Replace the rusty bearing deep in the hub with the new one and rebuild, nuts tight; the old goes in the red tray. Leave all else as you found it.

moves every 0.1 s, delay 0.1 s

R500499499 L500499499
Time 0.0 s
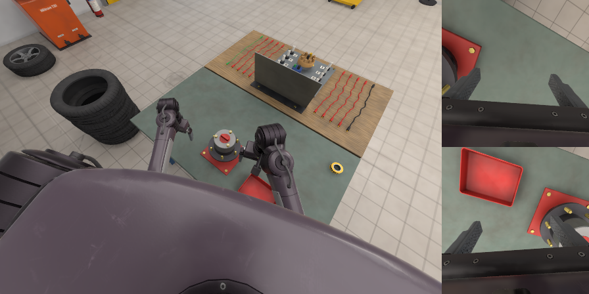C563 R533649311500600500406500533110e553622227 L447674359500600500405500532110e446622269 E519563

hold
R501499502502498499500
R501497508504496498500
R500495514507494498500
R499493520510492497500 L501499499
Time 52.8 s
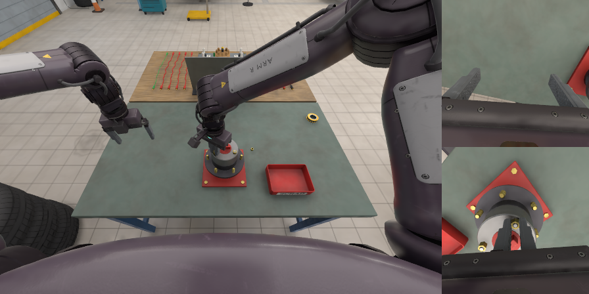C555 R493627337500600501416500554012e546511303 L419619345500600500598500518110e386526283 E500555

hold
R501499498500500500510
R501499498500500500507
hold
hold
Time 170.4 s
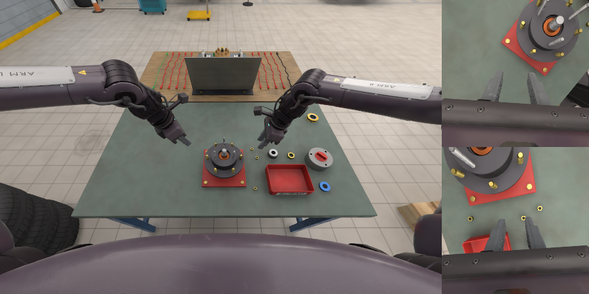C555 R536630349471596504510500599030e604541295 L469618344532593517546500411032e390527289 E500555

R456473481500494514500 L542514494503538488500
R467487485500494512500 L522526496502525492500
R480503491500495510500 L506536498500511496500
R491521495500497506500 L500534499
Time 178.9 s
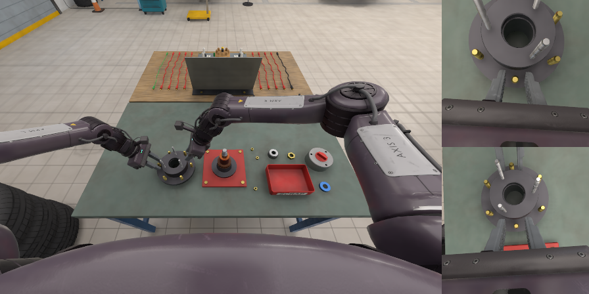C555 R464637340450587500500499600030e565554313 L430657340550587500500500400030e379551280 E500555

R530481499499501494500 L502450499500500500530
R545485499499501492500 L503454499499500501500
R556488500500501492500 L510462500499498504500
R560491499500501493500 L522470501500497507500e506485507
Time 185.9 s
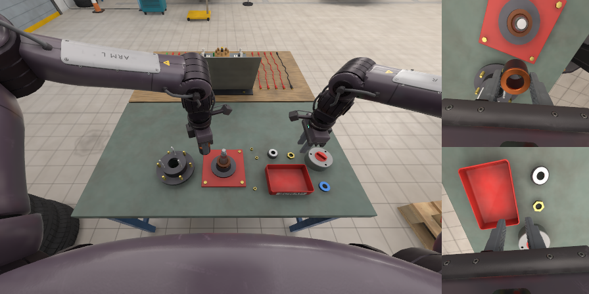C555 R576625340499600500508500600030e615534281 L480620336500600500530500405043e420524307 E500555

L444509483500497500500e454505478
L444512483499497500500e456511476
L444514484499497500500e457516473
L445517484500497500500e460516470
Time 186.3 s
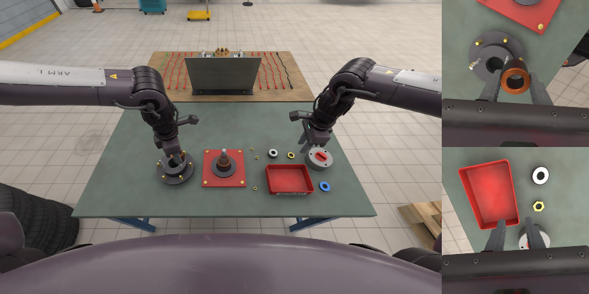C555 R576625341499600500508500600030e615534281 L455625330500600500534500406043e398526297 E500555

L445519484500497500500e466515469
L447522485500497501500
L449525485500497501500e472523468
L452530486500497500500e474530467
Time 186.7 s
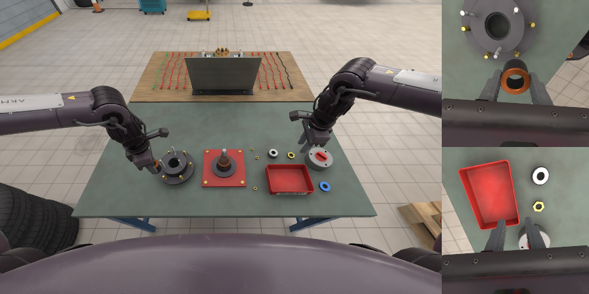C555 R576625341500600500508500600030e615534281 L432635323500600500539500408043e382533282 E500555

L456534487500497500500e479533469
L463539489501496500500e488527479
L471542491501497501500e494520489
Re498501503 L483537494500498501500e500514500
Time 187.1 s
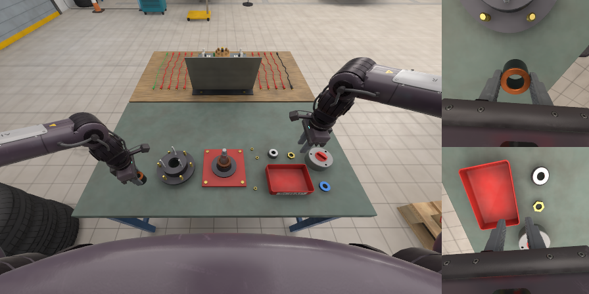C555 R577625341500600500508500600030e616534281 L414652319500600500544500410043e373546268 E500555

L494529497e503513506
L499519500
L501513499501500500517
L501506499
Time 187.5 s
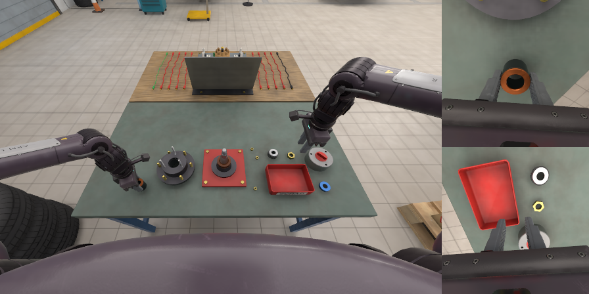C555 R577625341500600500508500600030e615535281 L410664318500600500545500410043e373552269 E500555

hold
hold
hold
hold
hold
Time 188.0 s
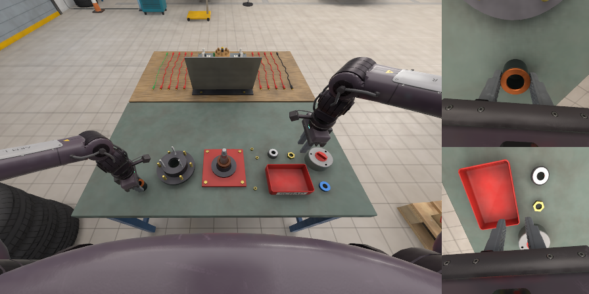C555 R577625341500600500508500600030e615535281 L410665318500600500545500410043e373552269 E500555

hold
hold
hold
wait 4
L502499499
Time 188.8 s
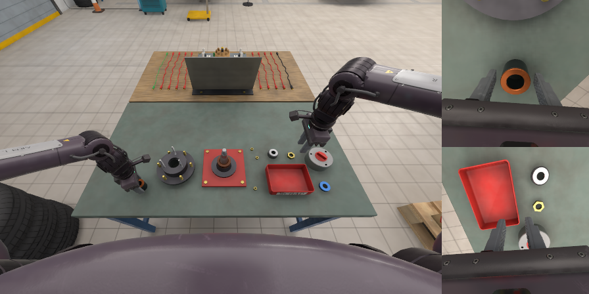C555 R576625341500600500508500600030e615535281 L410665318500600500545500410060e373552269 E500555

hold
hold
hold
R490499499500505504540 L500487499
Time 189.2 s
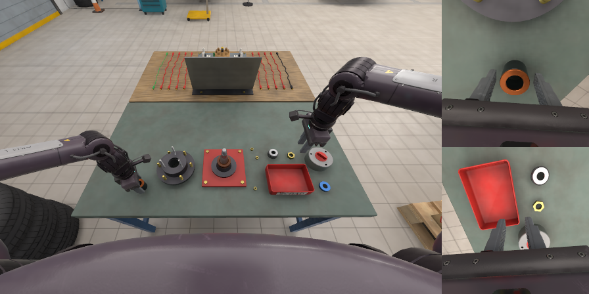C555 R576625341500600500508500600030e615535281 L411665318500600500545500411060e373552270 E500555

R478498499501509508540 L500474500
R462498499502511510540 L501464504
R446499499502513511540 L502458509
R438500500503513511540e489502515 L503454520
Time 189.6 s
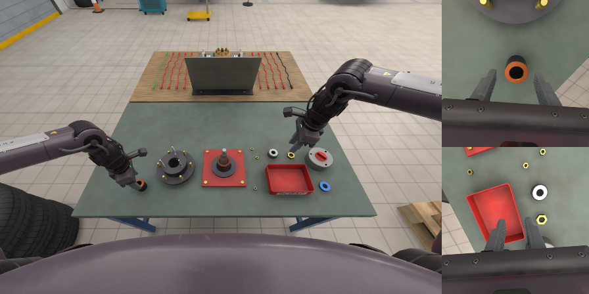C555 R564625341488599503522500598031e615536281 L411652319500600501545501410060e372550267 E500555

R437500501503512510540 L504454529
R437499501504511510529 L506455534
R437499501505511510500 L507459534e515478527
R438499501505511510500 L506468527e515477524
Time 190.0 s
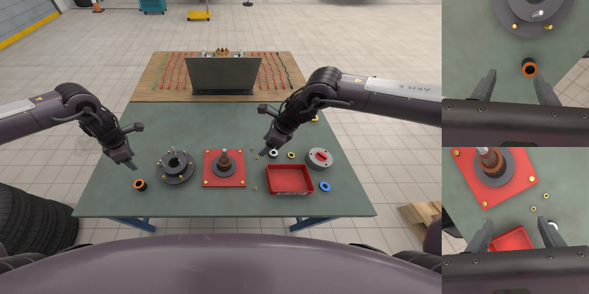C555 R536625342474596511539500592077e611538288 L413633332500600500545500411060e374545271 E500555

R439498501505512510500 L504477519e512481517
R440498500506512511500 L502489509e508490511
R445498501507512510500
R461498501506511508500
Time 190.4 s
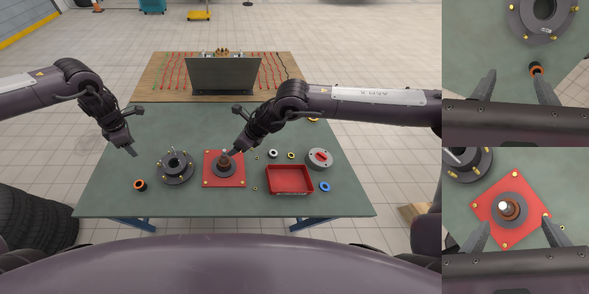C555 R509625342463590524555500583082e602541297 L415625340500600500545500411060e379537278 E500555

R478498501505509507500 L500499498
R492499501504505505500
hold
R503499499500500500500 L502499499
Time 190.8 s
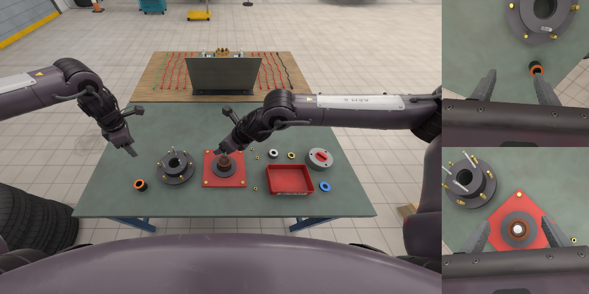C555 R500624343459585534564500577082e598545300 L415625339500600500545500411060e379537278 E500555

hold
R500499499
hold
hold
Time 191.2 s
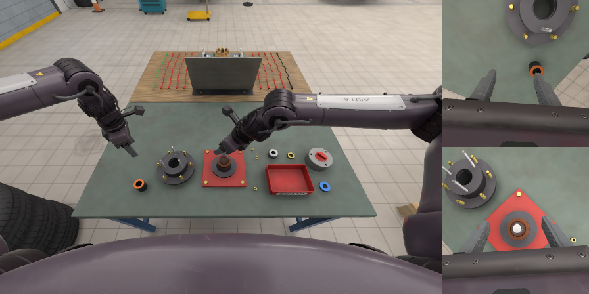C555 R500624343459585534564500577082e598545300 L415625339500600500545500410060e379537278 E500555

R502500499
R504500499
hold
hold
hold
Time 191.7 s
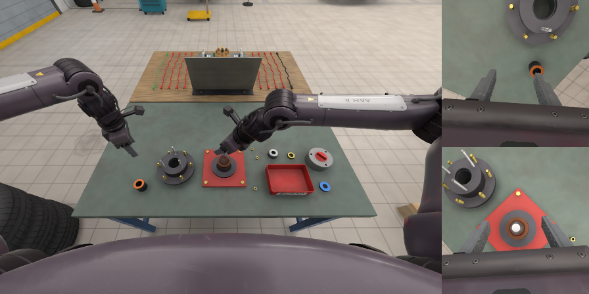C555 R501624343459585534564500577082e599545300 L415625339500600500545500410060e379537278 E500555

R500510498
R500522498
R500531499
R501536499
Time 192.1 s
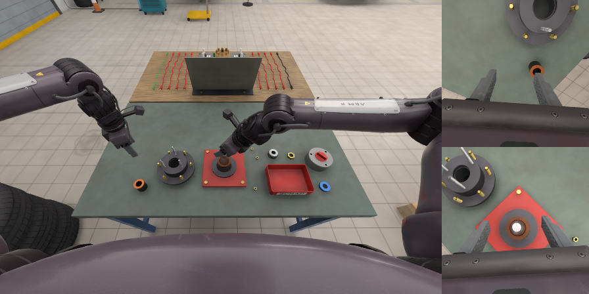C555 R501629343459585534564500577082e598547301 L415625340500600500545500410060e379537278 E500555

R501538499e494517504
R501537499
R501532499
R501527498
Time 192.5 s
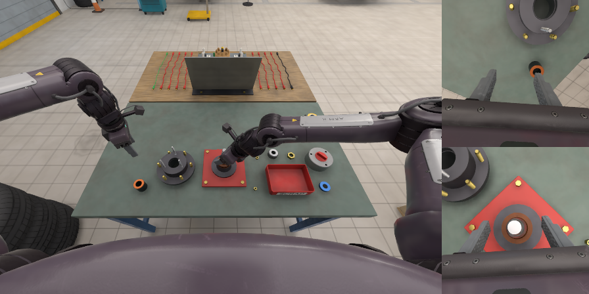C555 R500645343460585534564500577082e596555302 L415625339500600500545500410060e379537278 E500555

R501519498
R502513499
R501507499
hold
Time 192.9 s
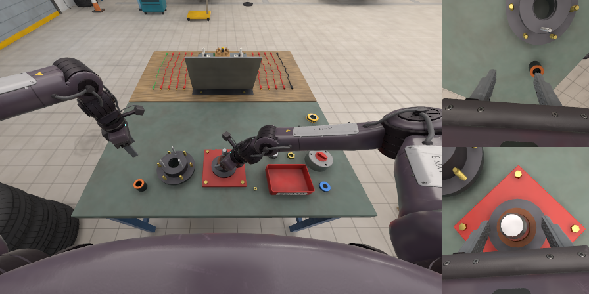C555 R501655343460585534564500577082e594560302 L415625339500600500545500410060e379537278 E500555

R501499499
R501498499500500500460
R501499499500500500460
R501499499501500500460
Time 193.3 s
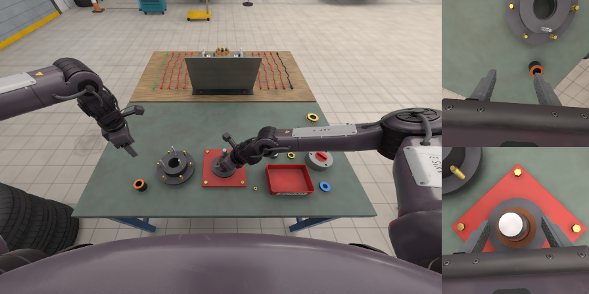C555 R501656343460585534564500577082e594561302 L415625339500600500545500410060e379537278 E500555

hold
hold
R501499499500500500460
R500499499500500500490
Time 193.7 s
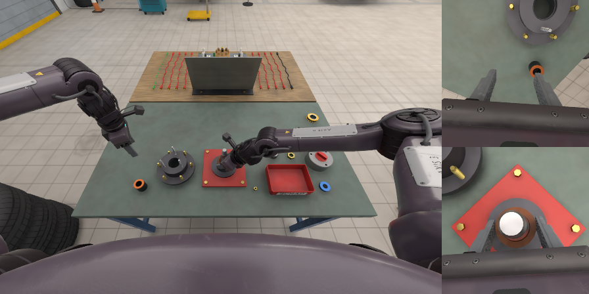C555 R501655343460585535564499577061e594561302 L415625339500600500545500410060e379537278 E500555

R500499499500500501490
R500499499500500501490
hold
hold
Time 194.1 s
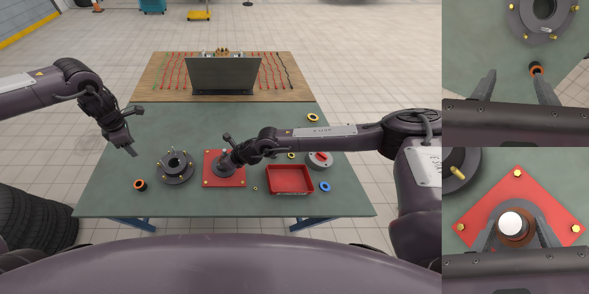C555 R501655343459585535564500577061e594561302 L415625339500600500545500410060e379537278 E500555

hold
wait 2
R500492499
R500483499
R500470499
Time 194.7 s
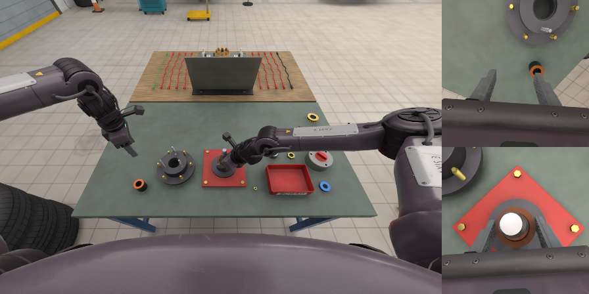C555 R501654343460585534564500577061e594560302 L415625339500600500545500410060e379537278 E500555

R500459499500500500500
R500451499e505473500
R501448499
R503457499500502500500
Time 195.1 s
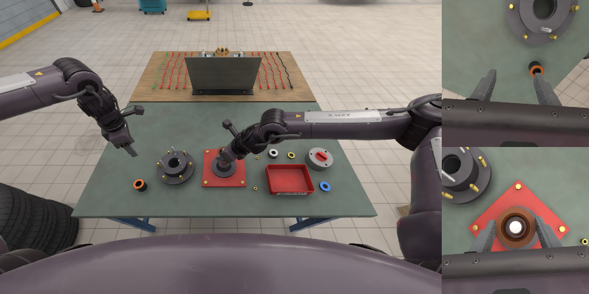C555 R500635343459585534564500577061e597552301 L415625339500600500545500410060e379537278 E500555

R506470498500505500500
R518484496500510500500
R531495493500514500500
R545506490500516500500
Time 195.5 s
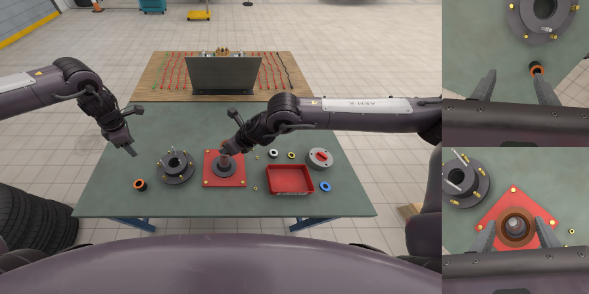C555 R506625342464585538572500569061e601545299 L415625339500600500545500410060e379537278 E500555

R554513487500517500500
R556517485500517500500e532507465 L501498499500499500500
R556519485500516500500e529506461 L501499499
R555520485500515500500 L500500499500500500500
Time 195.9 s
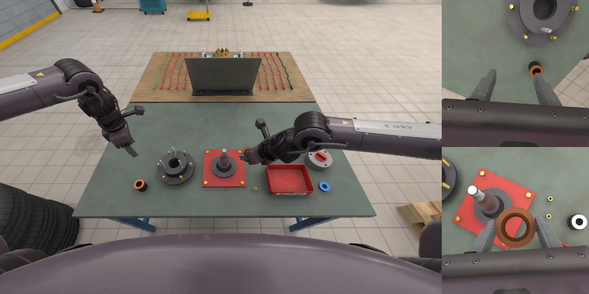C555 R528632337474585546587500549061e614549285 L414626340500600500545500411060e378538278 E500555

R555522485500514500500
R554521485501515500500
R554523485501515500500
R552523486500516500500
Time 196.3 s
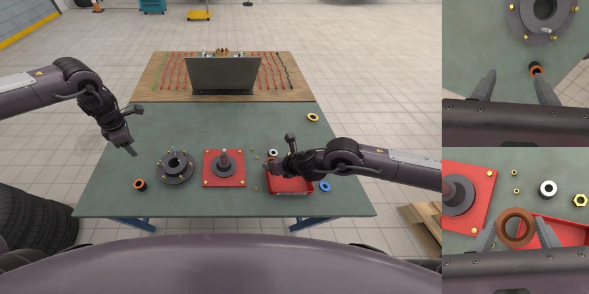C555 R553641331485585551596500527061e625552265 L414625340500600500545500411060e378537278 E500555

R548522487500516500500
R536518490500515499500 L500500499
R523513493500513499500
R511506497500508500500
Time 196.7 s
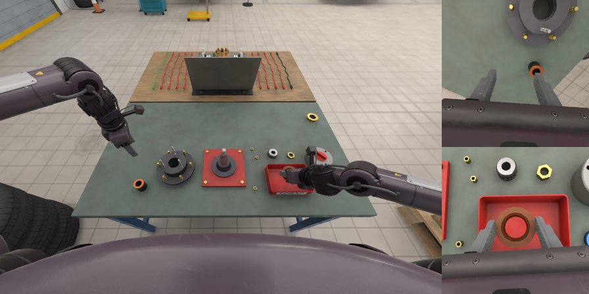C555 R571650326498585553600500504061e628553250 L414625340500600500545500411060e378537279 E500555

hold
hold
hold
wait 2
R499498500
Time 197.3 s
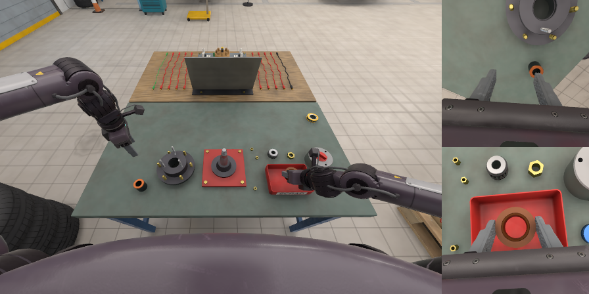C555 R573652326500585553600500500061e629553249 L414625340500600500545500411060e378537278 E500555

hold
R499499499
hold
hold
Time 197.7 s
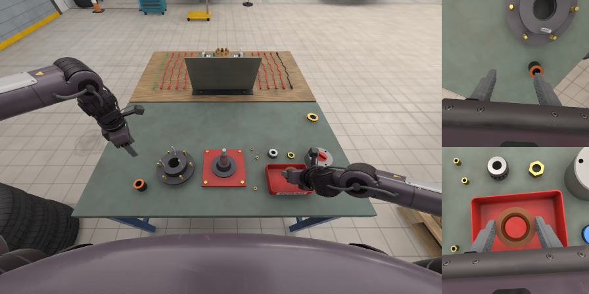C555 R572651326500585553600500500061e629553250 L414625340500600500545500411060e378537278 E500555

R501511499
R503523500
R502527500
R501526500
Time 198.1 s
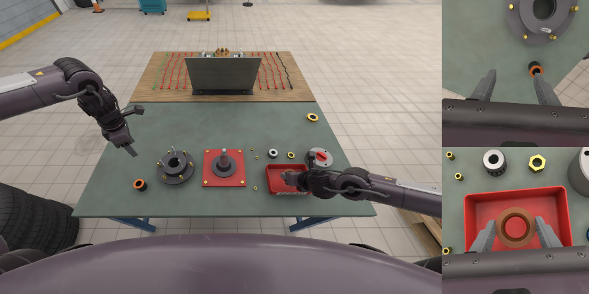C555 R573658326500585553600500500061e628555253 L414625340500600500545500411060e378537278 E500555

R500521499
R500514498500500500513
R500506498
hold
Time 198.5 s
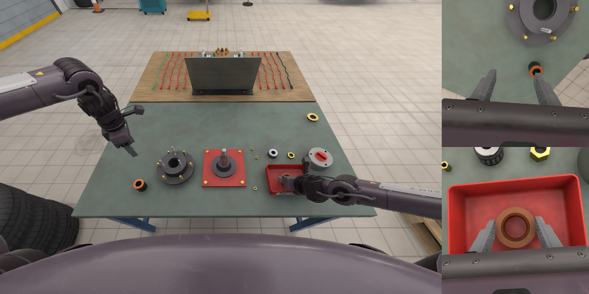C555 R573667326500585553600500500061e627558258 L414625340500600500545500411060e378537278 E500555

hold
hold
R500500499
hold
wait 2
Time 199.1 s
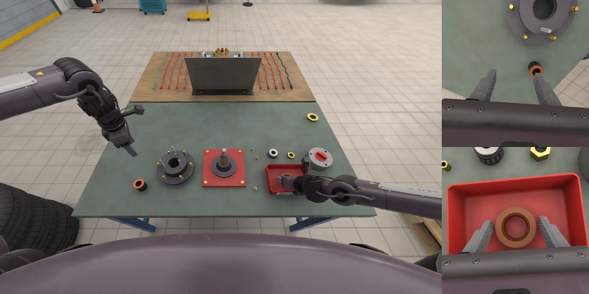C555 R573667326500585553600500500074e626558258 L414625340500600500545500411060e378537278 E500555

hold
R500487499
R501475500501501500508
R505471503501502500500
R510472507500504500500
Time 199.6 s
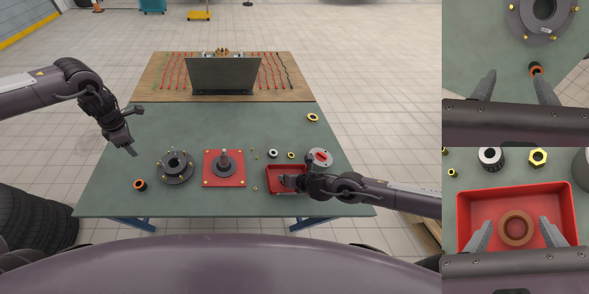C555 R574660327500585553600500499074e627556255 L414625340500600500545500411060e378537278 E500555

R522476518500505500500
R534481529500506500500
R541486535499507500500
R544490537500506500500
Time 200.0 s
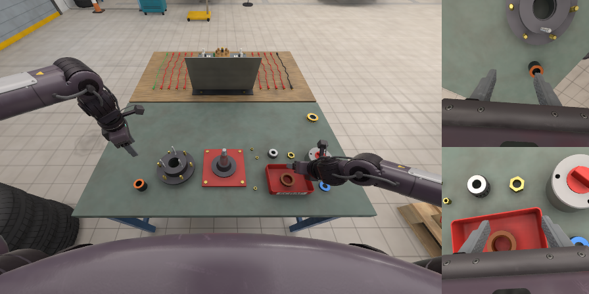C555 R585650337505585553600500491082e629553251 L415625340500600500545500411060e379537279 E500555

R544493538500506500500
R545496537500506500500
R544498538500506500500e495499524
R544501537500506499500e492501528
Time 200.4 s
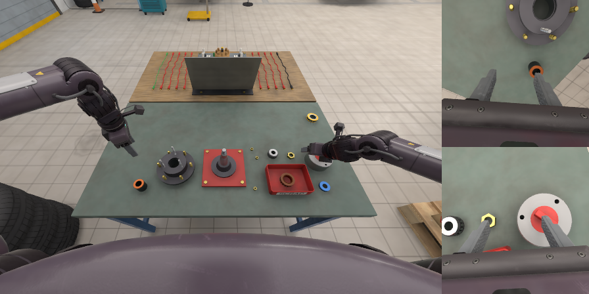C555 R605649353509585552598501482082e628553255 L414625340500600500545500411060e378537278 E500555

R544503538501506499500e491501530
R544507536500506500500e488505532
R541509535500506500500e485509534
R536514529500506499500e482512535
